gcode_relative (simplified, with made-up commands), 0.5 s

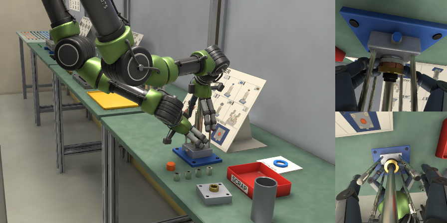R 581 7 137, 2 2 -100, 0 -100 -2, 126, tips 0 -75 146, 12 74 146, -12 74 146. L 586 8 56, 73 0 -68, -4 100 -4, 39, tips 0 29 128, 12 -28 130, -12 -27 130. Base. Camera -93 -1102 569, 42 85 -30, 90 -43 4

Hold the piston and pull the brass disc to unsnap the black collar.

T1 G91 G1 X-0.6 Y0.1 Z0.3
T2 G91 G1 X0.1 Y-0.1 Z5.6 A0.0 B0.0 C0.0 S24.3
